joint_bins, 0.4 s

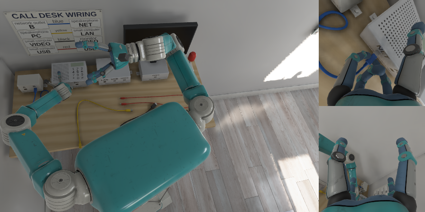R joints 84 30 -20 128 66 -64 134, 305 52 630, 27 96 -7, 96 -27 -4, 126, tips 0 -73 123, 72 0 123, 0 72 123, -72 0 123. L joints 73 30 -95 71 -133 43 71, 621 123 43, 57 -11 -81, 79 -17 58, 63, tips 0 94 111, 12 0 123, 0 17 79, -10 0 121. Torso joints 483. Base. Camera -116 159 1196, 30 -35 -89, -54 -83 15

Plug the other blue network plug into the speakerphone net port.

128 128 128 128 128 128 128 255 128 128 128 128 128 128 128 128 128 128 128 128 128 126 128 124 131 127 125 128 128 128 128 128 128 128 128 128 128 128 128 128 128 128 128 128
